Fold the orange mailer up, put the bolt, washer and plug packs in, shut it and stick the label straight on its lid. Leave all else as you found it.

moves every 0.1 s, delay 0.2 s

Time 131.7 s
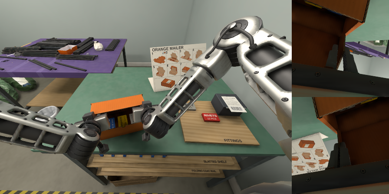C542 R495602344479551583402495479002e554524322 L445602329473552581406505465014e403529281 E485543

L484480473488507504500e477466476
R500501501 L461484482478514508512e461447452
L465482487472520510500
L485478489470525511514
L506475493472526510500
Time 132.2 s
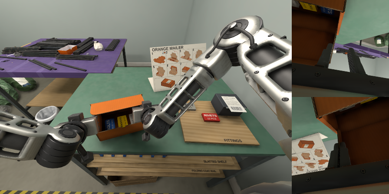C542 R495602344478552583403495478002e554524322 L438594319477563574403494475037e394516270 E485543

L519474496476525509500e521457488
L524475498477525509510e521473498
L529477504478529511500e517491510
L534480510479533512503e519502523
L539489522485536513500e528506534
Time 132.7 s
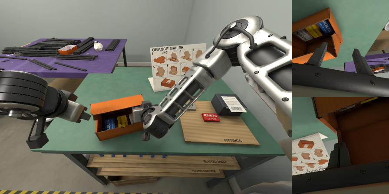C542 R495602344478551583403495478002e554524322 L441581315490589544407476528061e397491257 E485543

L541498535492538512504e536509539
L542504543496539512500e540514538
L539507543498537511500e539518534
L525516530500525508500
R500501501500500500512 L508524515
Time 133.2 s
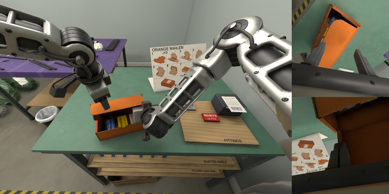C542 R495602344478551583403495478002e554524322 L461576330491596528452471583068e414495274 E485543

R500501500 L499520504
L498510501500500500500
hold
R499496499
R502488485
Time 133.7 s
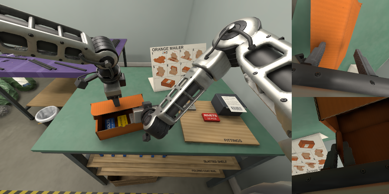C542 R496603344479551583403496478014e553524322 L468582338491595529473470591068e421501281 E485543

R509479472498500501505e508486498
R527483486489498496500e534469491
R542491510479496491507e566459481
R538499526474495491500e570471476
R522504531473495494500e547489481
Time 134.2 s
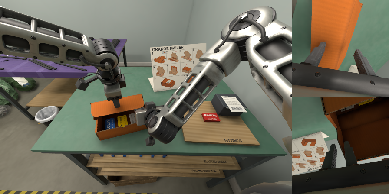C542 R501596338479556580403496477019e560517320 L468583338491595529473469591068e421501282 E485543

R507506534474496496508e522499491
R496508535475497499500e502508502
R490511535476497500500e491520510
R486511533477497500515e482529515
R481511528479498499500
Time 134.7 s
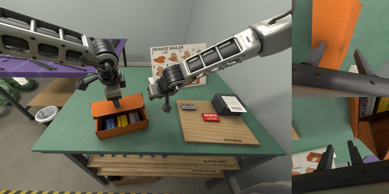C542 R510598354481588543404493471034e580511314 L468583338491595529473469591068e421501281 E485543

R477511525481498498500
R470511520485498497525
R460511514489499497500
R454512508492499496520
R457514503495499496500
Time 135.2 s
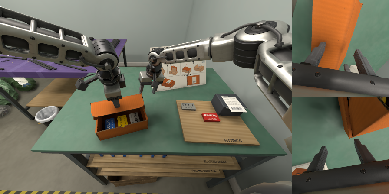C543 R499604369482598508405485472074e561526321 L468583338491595529473469591068e421501281 E485543

R462516501497500497500
R466519497498500498514
R468526491
R477525490
R490514493
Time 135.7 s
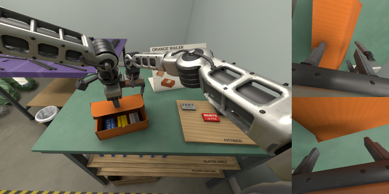C542 R477612370488599496405487472108e529540318 L468584338491595529473469591068e421501281 E485543

R499503497
hold
R500500500
hold
hold
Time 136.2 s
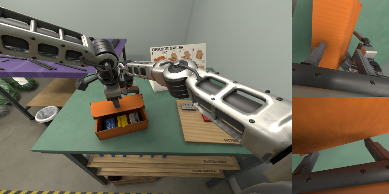C542 R471618367488599497405488472108e523545316 L468584338491595529473469591068e421501281 E485543

L501512494508500502500
L503524487515500505500
L503528487516500505500
L502526492514500505494e513509509
L500524496515500505500e508520512
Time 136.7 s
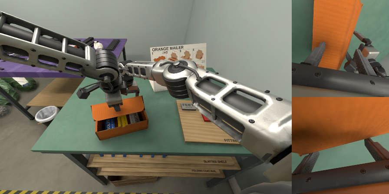C542 R471619367488599497405487472108e523545316 L469588335488591539474459587068e423499281 E485543

L499522498518500506488e507526514
L499519499525500508500
L500515500529500509490
L502514499523500506500
L502512498513500503496
